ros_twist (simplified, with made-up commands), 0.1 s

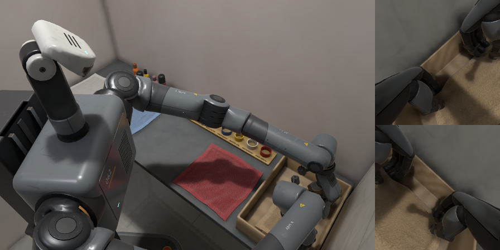R 618 -12 40, -22 14 -97, 82 -50 -26, 16, tips 17 30 123, 25 63 124, 6 63 124, -14 63 121. L 714 121 40, -22 15 -96, -71 65 27, 16, tips 17 -30 124, 25 -62 124, 6 -62 125, -14 -63 121. Base. Camera 354 -397 933, -8 69 -72, 100 8 -4

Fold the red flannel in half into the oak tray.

right_twist: {linear: {x: 0.005, y: -0.004, z: -0.001}, angular: {x: 0.00, y: 0.00, z: 0.00}}
right_gripper: {position: 0.024}
right_thumb: {thumb_x: 0.000, thumb_y: -0.018, thumb_z: -0.003}
right_index: {index_x: 0.001, index_y: 0.019, index_z: -0.001}
right_middle: {middle_x: 0.000, middle_y: 0.019, middle_z: -0.001}
right_ring: {ring_x: -0.001, ring_y: 0.023, ring_z: 0.000}
left_twist: {linear: {x: 0.010, y: -0.003, z: -0.001}, angular: {x: 0.00, y: 0.00, z: 0.00}}
left_gripper: {position: 0.025}
left_thumb: {thumb_x: -0.001, thumb_y: 0.009, thumb_z: 0.002}
left_index: {index_x: 0.001, index_y: -0.012, index_z: -0.003}
left_middle: {middle_x: 0.000, middle_y: -0.011, middle_z: 0.000}
left_ring: {ring_x: -0.001, ring_y: -0.013, ring_z: 0.000}
cmd_vel: {linear: {x: 0.000, y: 0.000}, angular: {z: 0.00}}
